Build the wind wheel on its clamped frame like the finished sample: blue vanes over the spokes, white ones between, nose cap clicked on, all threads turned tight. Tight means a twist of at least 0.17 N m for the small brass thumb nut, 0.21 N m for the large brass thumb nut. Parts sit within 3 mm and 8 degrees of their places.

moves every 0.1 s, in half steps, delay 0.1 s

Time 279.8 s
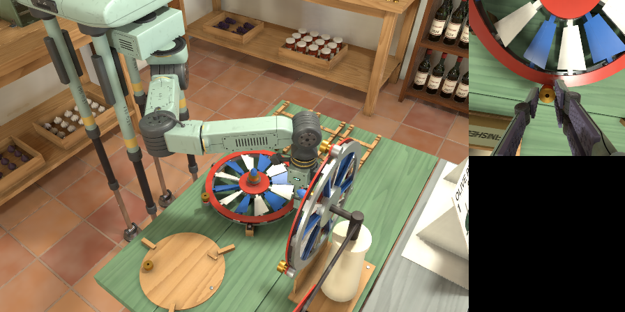C544 R536708424500600499545500589024e447656439

hold
hold
hold
R501500502502534499500
R501500502502572499500
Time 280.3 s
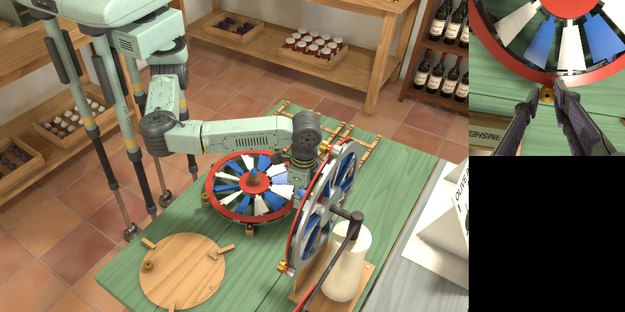C544 R536708424500600500552500585023e447656439

R501500502502602499500e500500500
R501500502502618499500
R501500502502624499500
R500500500502628499500
R502500499502628499500
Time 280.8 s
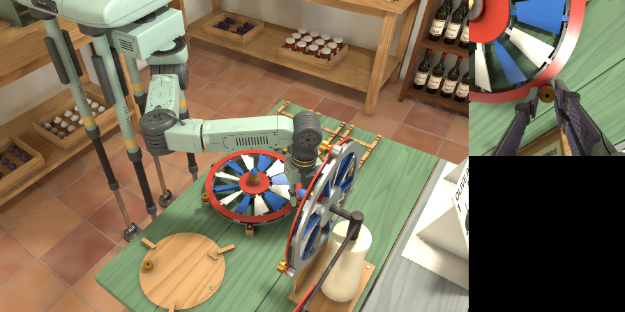C544 R536708424500600500599500512023e447655439

R500500500501626497500
R500500500499626498500
R500500500500628500500
R500500500500626500500
R500500500500626500500
